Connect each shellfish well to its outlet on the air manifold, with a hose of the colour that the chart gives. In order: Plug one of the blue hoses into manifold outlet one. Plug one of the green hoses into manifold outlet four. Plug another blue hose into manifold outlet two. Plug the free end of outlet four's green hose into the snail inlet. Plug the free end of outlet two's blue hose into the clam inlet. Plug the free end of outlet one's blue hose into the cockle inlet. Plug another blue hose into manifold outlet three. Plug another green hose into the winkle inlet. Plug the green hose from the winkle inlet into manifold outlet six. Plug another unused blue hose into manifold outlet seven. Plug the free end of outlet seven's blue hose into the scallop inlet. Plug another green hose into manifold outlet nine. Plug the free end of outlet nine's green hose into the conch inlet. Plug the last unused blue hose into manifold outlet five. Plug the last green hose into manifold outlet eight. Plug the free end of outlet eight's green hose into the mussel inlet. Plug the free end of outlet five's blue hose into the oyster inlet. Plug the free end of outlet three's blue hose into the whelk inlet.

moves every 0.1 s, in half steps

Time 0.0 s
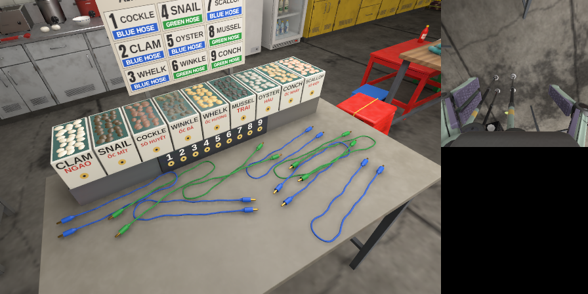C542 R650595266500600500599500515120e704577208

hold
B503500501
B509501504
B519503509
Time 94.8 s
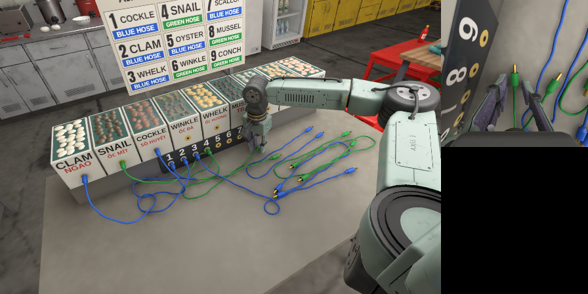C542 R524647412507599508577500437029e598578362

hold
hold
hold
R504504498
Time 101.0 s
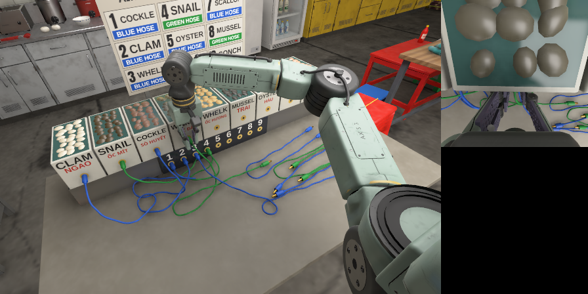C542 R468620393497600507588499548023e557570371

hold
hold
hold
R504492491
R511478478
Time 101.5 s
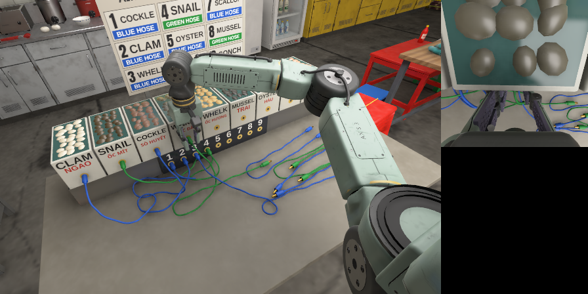C542 R468619392497600507588499548030e558570371

R531468465500510500500e536474490
R561468452501528502500e565468486
R590482452503550501500e591470479
R611506461503572501500e606478473
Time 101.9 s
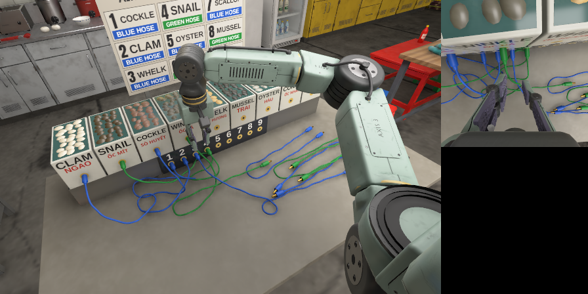C542 R479614384497600509595500531030e570564368

R623528475504588500500e608480465
R626540490504596500500e604484461
R622544508505600497500e588488460
R619548527505604497500e574518472
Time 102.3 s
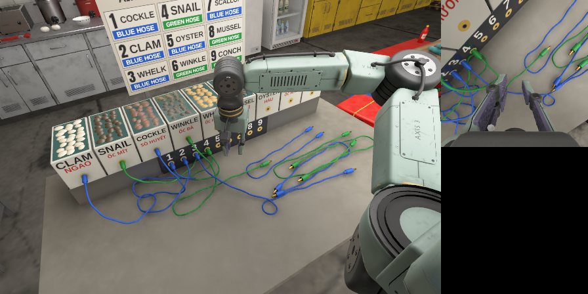C542 R505621382504599513594500465030e592561360

R607550538504598495500e559534482
R592554542503590496500e543528486
R565552533503566496500
R535546520503538496500
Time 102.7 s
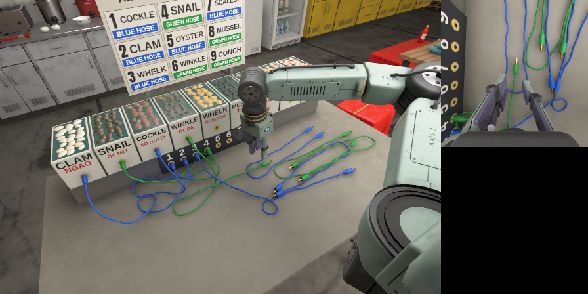C542 R524632390514599510555500417030e602567357

R510532506
R503518501500504500500
R500504500500500500500
hold
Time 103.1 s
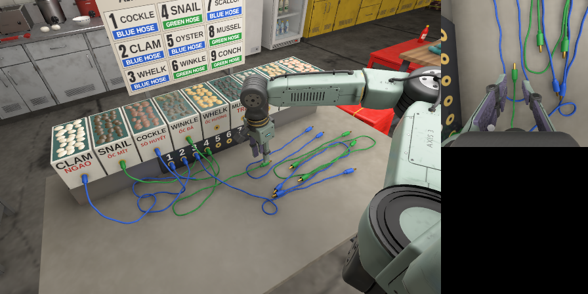C542 R525636390515598509550500413030e602569357

hold
hold
R499516498500500500493
R499534498
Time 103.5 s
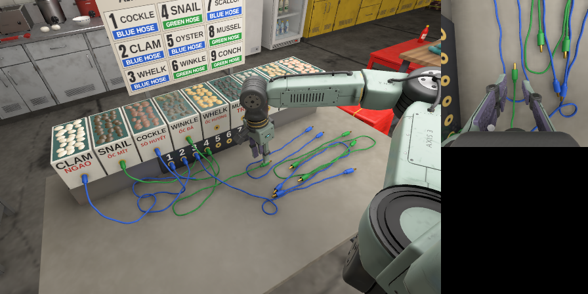C542 R525638390515598509550500413028e602569358

R499542498
R499538498
R499532498e497510504
R500530500
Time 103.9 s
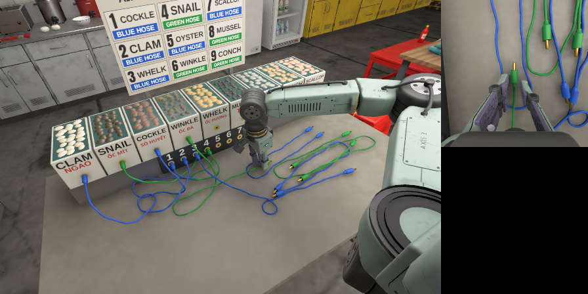C542 R525646390515598509550500413023e602573359

R500516500
R500506500
R500504500500500500478
hold
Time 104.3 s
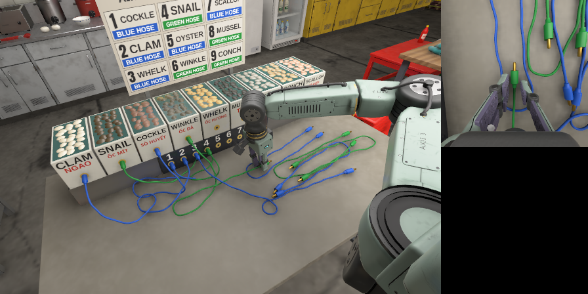C542 R525647390515598509550501413021e602573359

hold
hold
hold
hold
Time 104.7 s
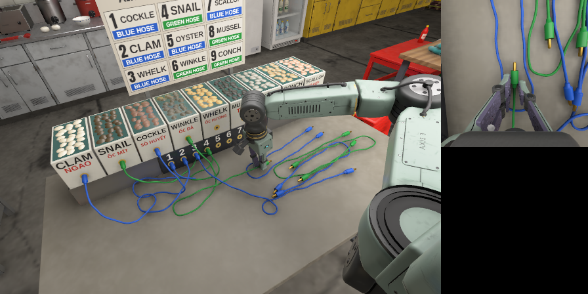C542 R525647390515598509550501413014e601573359

R502500499
R502488499
R500472500
R500456500
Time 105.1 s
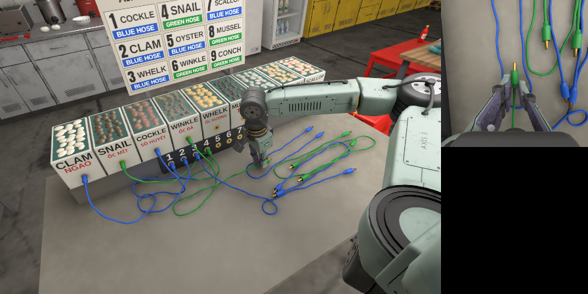C542 R525643390515598509550500413014e602572359

R500450500
R500456500
R500468500e498480496
R500484500e498486496
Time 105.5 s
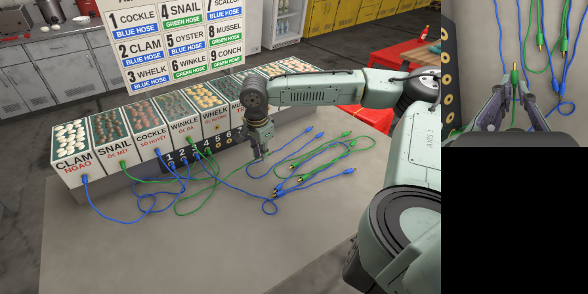C542 R525635390515598509550500413014e602568357

hold
hold
hold
R499492503500490500500
R496484505500476500500
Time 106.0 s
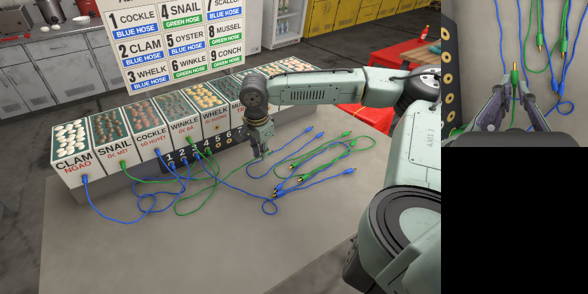C542 R525634390515598509552500415014e602568357

R493486508500458500500
R490494510502442499500e506504499
R489498513502428499500e510508497
R489500513502420499500e513512495
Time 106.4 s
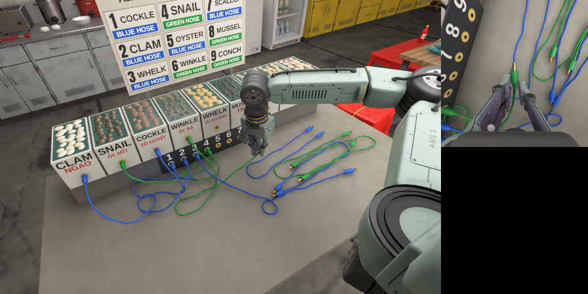C542 R523632392511598515581500441014e603568357

R489500513502418499500e516518496
R487500514502418499500e516522496
R484500513503418501500e516524496
R485502515503420501500e516524496
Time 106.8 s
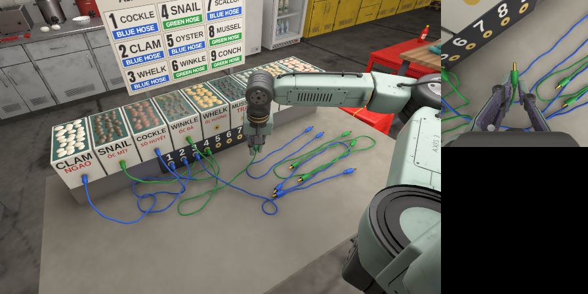C542 R520632395500598520600500497014e606573356

R481508515503430501500e507524501
R473512517503440501500
R458524523503454501500
R449532527502470499500
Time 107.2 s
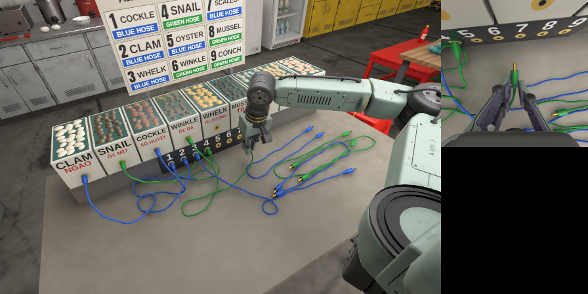C542 R514635399491598520592500540014e605578358

R452532525500486500500
R465522519
R482510509
R494504501
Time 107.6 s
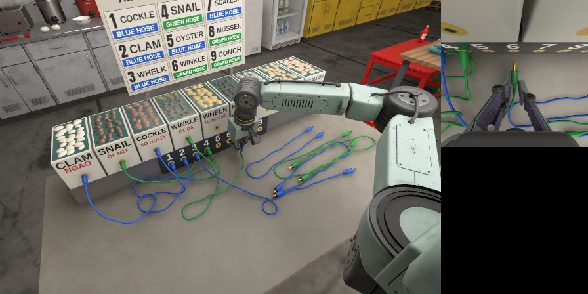C542 R507640403490598519589500546014e598582362

hold
R500500500
R499500503500498500500
R493500513e489492506
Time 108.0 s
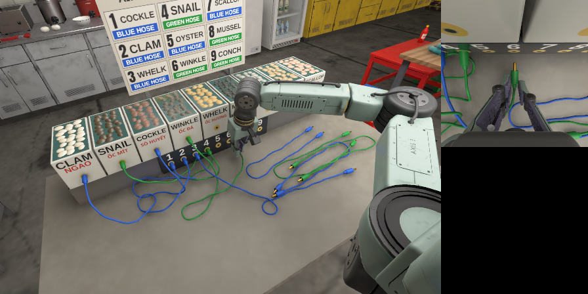C542 R506640403490598519589500546014e598582362

R487498523502496499500
R485498524
R489500522
R490500519500500500500
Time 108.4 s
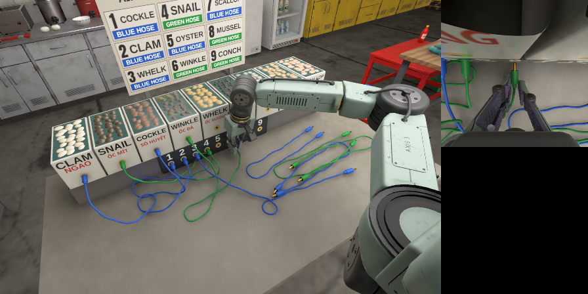C542 R504640407490598519588500548014e595581364

R490500519
R489500522
R490500519
R492500515
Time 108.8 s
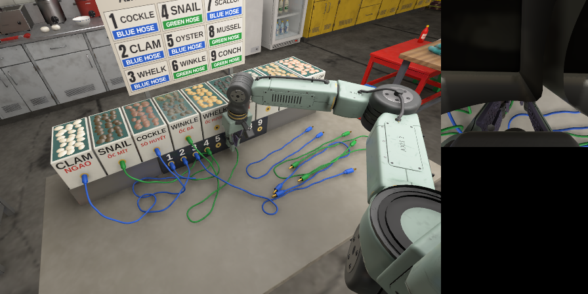C542 R502640410491598518588500548014e592582366

hold
R496500509
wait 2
R499500503
R501500497
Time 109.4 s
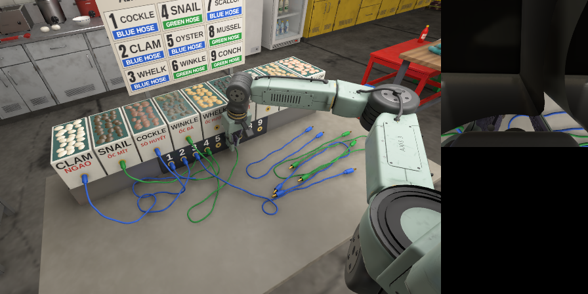C542 R502640410491598518588500548014e592582366

hold
R501500497
hold
hold
R501500497500500500515
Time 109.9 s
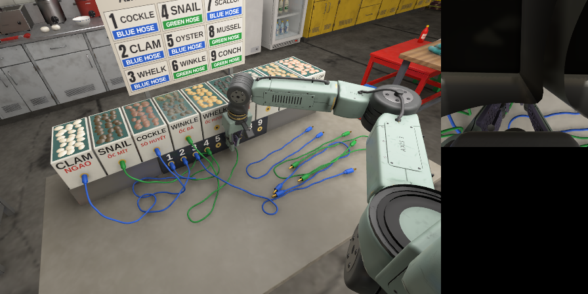C542 R502640410490598519588500548014e593582365

hold
hold
hold
hold
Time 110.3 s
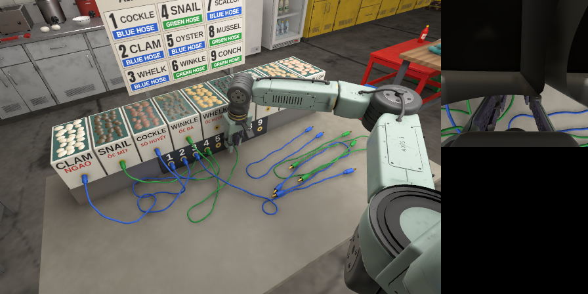C542 R502640410490598519588500548029e593582365

hold
R503492494
R512478480
R532462471500508500500e531472481
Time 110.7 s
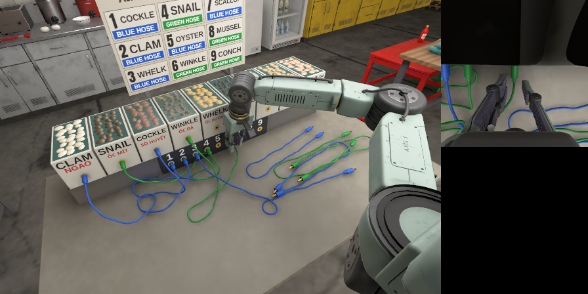C542 R504637407490598519588500547029e594581364

R562452472497522499500e547462468
R591458488497538499500
R612472511497552499500
R621488528497562499500e561486456
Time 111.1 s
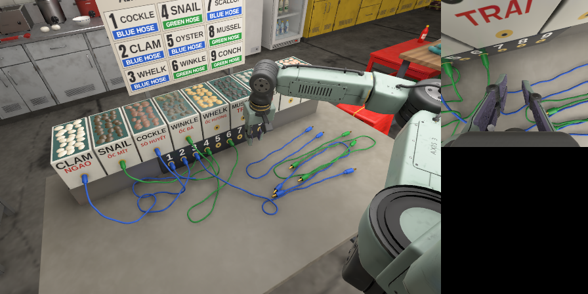C542 R524630407496598521598500519029e606575357

R625496535497566499500e553486456
R626498537497566499500e546490459
R627496539497566499500e539492463
R624496538497566499500e532492467
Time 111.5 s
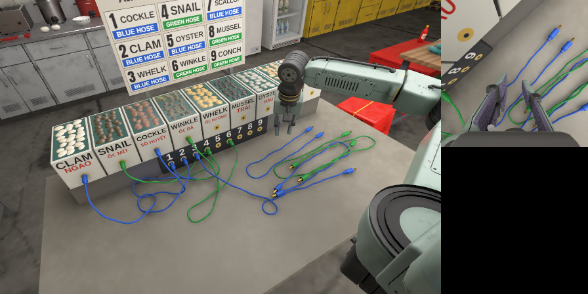C542 R550629415505598518596500472029e616573348

R624498538499566498500e528494472
R619500541500564500500e520496478
R606502541500558500500e510500490
R580514548500548500500e497508506
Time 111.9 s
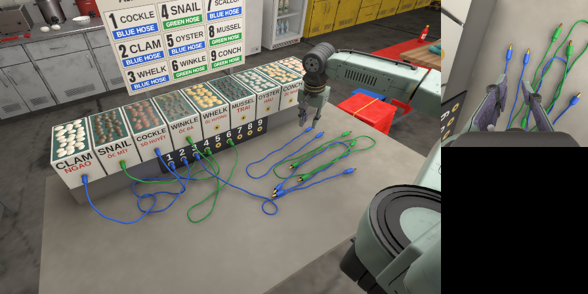C542 R574629424512598513574500432029e621573343

R546528561500536500500e476516531
R513534563500522500500
R493530551
R487520532
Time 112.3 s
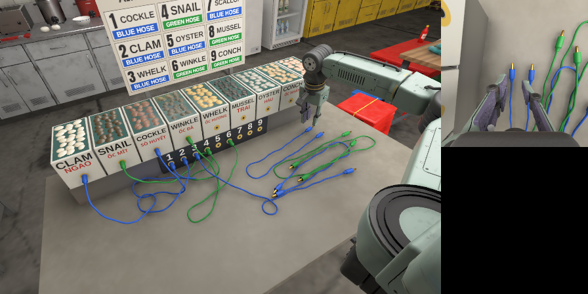C542 R577635435513599510563500423029e615577350

hold
R495500503
hold
hold
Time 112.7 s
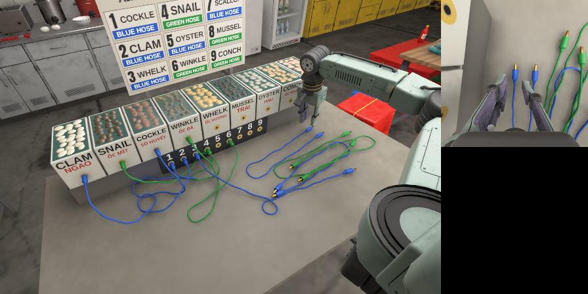C542 R576636436513598511564500423029e614577351

hold
R499518498500504500500
R499534498500508500500
R498542496
R498540496500504500500e501512502
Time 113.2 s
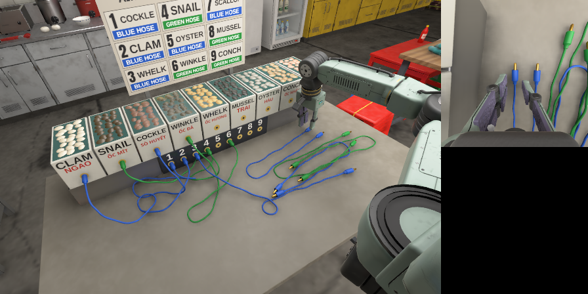C542 R576641435514598511561500421029e614580352

R499536498
R498528501500502500500
R500518500
hold
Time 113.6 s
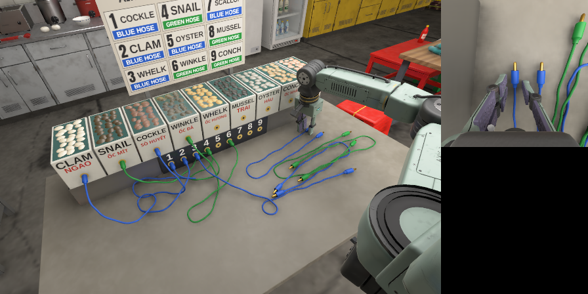C542 R575647435514598510560500420029e614582352

R502506499500500500471
R500506500
hold
hold
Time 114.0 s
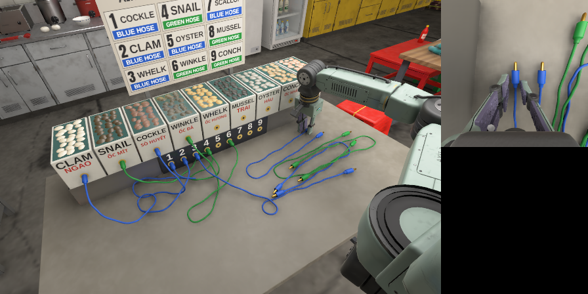C542 R575647435513598511560501420018e614582352

hold
hold
hold
hold
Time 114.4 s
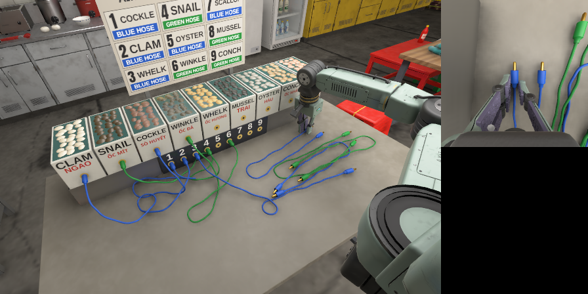C542 R575647435514598511560501420014e614582352

R502502499
R502490499
R502474499
R500456500
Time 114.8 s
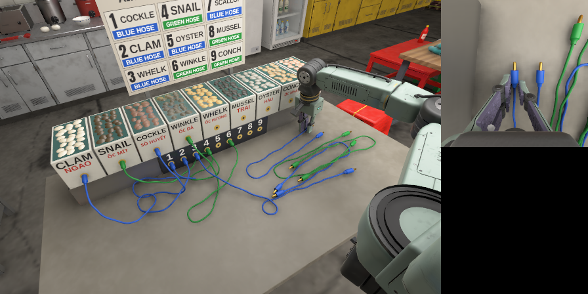C542 R576645435514598510560500420014e614581352

R500448500
R500454500
R500468500e496478500
R500484500
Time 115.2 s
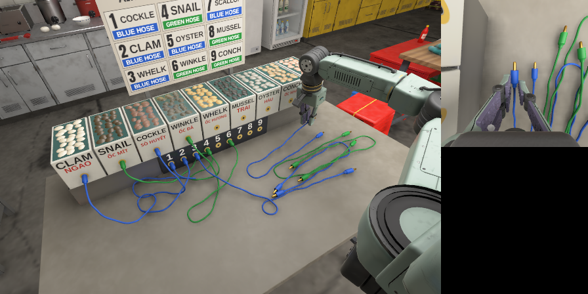C542 R576636435514598510560500420014e614577351

hold
hold
hold
R489492492500490500500
R473484483500476500500
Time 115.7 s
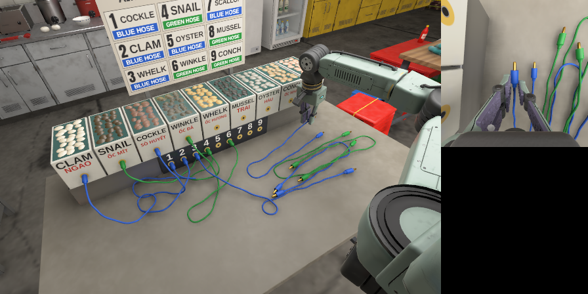C542 R575635435514598511562500421014e614576351

R451486467502458499500
R433494454502442499500e513492486
R418498444500430500500e512496489
R407498436500420500500e510502493
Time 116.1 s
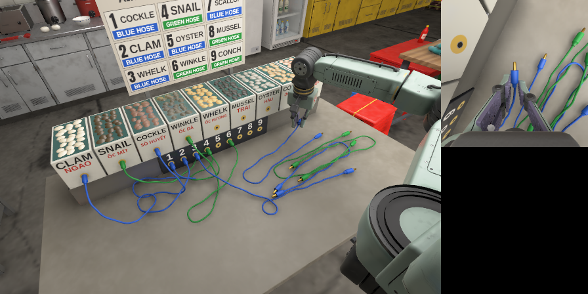C542 R562632426509598517587500451014e616575348

R403500434500418500500e507506496
R404502435500420500500e501508502
R405504437500422500500e495510507
R411504443500428500500e490514515
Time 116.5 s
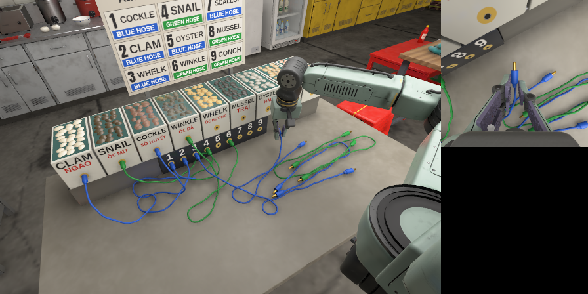C542 R542633412499598520600499508014e617576348

R417508458501440502500e482516521
R420514473499452503500e474516528
R427524491498466501500
R432530504500478500500
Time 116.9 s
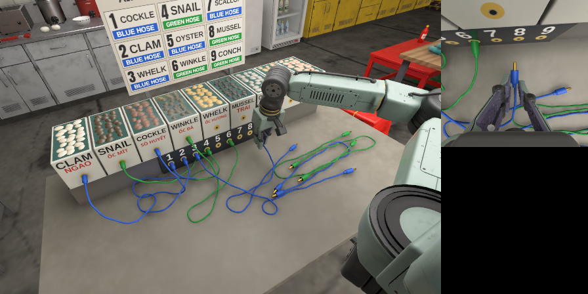C542 R525636405491598518590500543014e611579354

R449528511
R465520512501498502500
R482510509
hold
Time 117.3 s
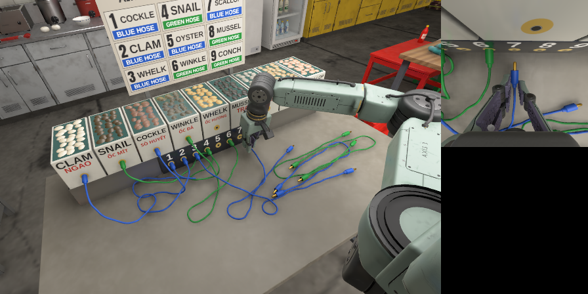C542 R517640408490598518588500547014e605582359

R500500500
hold
R499500503
R495500512500498500500
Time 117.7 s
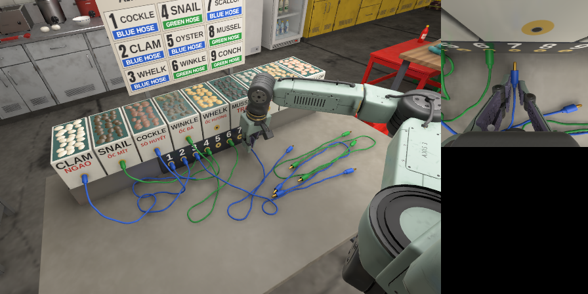C542 R517640408490598518588500547014e605582359

R489500522503498501500
R486500525e482494509
R487500523
R490500519
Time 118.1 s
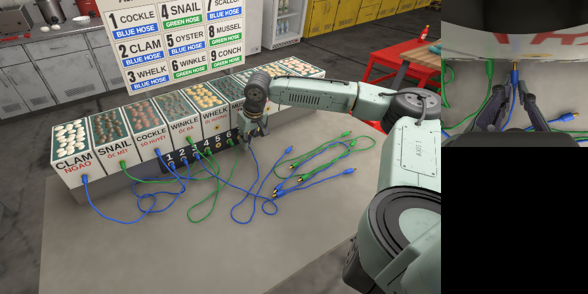C542 R514640412490598519588500547014e601582361

R492500518
R491500521
R490500519
R491500516
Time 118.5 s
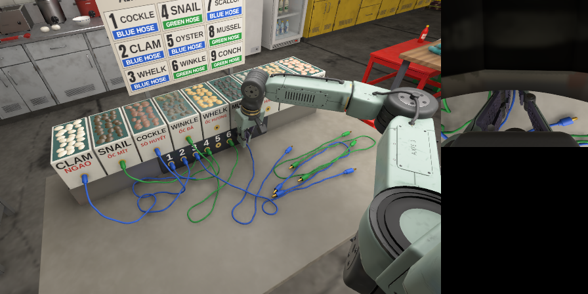C542 R513640415490598518588500547014e599582362

R493500513
hold
hold
R499500503
R503500496
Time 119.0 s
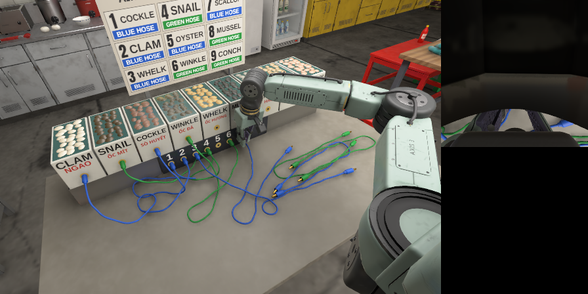C542 R513640416490598518588500547014e598582362

hold
hold
R501500497499500498515
hold
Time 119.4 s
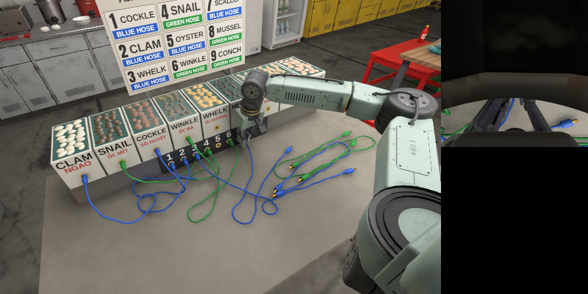C542 R513640416490598520588500547014e599583362

hold
hold
hold
hold
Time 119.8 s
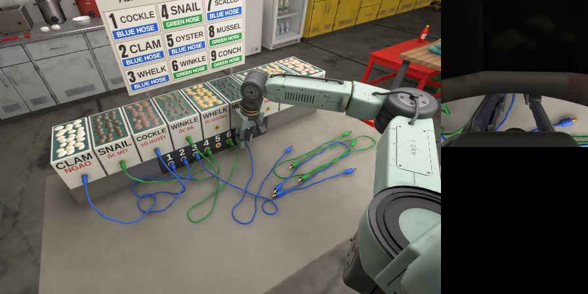C542 R513640415490598519588499547029e599582362

R501498497
R507486487
R518472474500504500500
R539458463500520500500e538470473
